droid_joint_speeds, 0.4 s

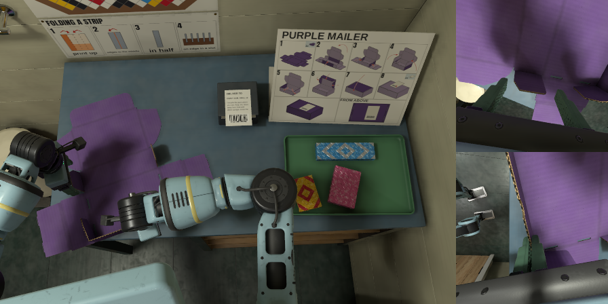R joints 114 27 -96 110 81 -83 -8, 455 -76 877, 8 1 -100, 100 2 8, 2. L joints 113 9 -88 48 89 -92 -50, 636 100 901, -7 0 -100, -100 -1 7, 82. Torso joints 406. Base. Camera 243 -239 1945, 29 -9 -95, -33 -95 -1

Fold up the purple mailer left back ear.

[0.00, 0.00, 0.00, 0.00, 0.00, 0.00, 0.00, 1.00, -0.16, -0.04, -0.08, -0.07, -0.04, 0.16, -0.04, 0.25, 0.000, 0.000, 0.000, 0.000]
